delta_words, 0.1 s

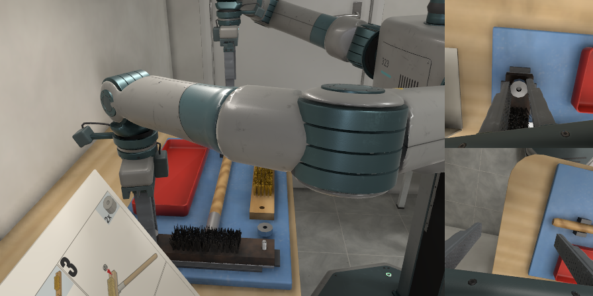R 13 337 1124, 0 100 0, -6 0 -100, 128. L -146 444 564, 0 100 0, -10 0 99, 27. Camera 505, -2 44 90, 100 4 0

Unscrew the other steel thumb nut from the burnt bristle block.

R right 0 L right 1 ccw 40 close 10
